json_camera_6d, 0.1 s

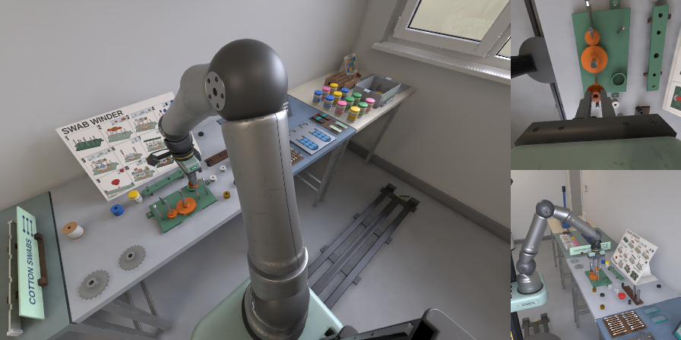R -219 35 714, 0 68 73, -64 -57 52, 16. Base. Camera 675, 0 -68 -73
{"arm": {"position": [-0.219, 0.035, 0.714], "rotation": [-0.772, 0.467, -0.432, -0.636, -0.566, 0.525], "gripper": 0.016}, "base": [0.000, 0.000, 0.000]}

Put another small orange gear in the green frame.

{"arm": {"position": [-0.218, 0.037, 0.717], "rotation": [-0.772, 0.467, -0.432, -0.636, -0.566, 0.524], "gripper": 0.009}, "base": [0.000, 0.000, 0.000]}
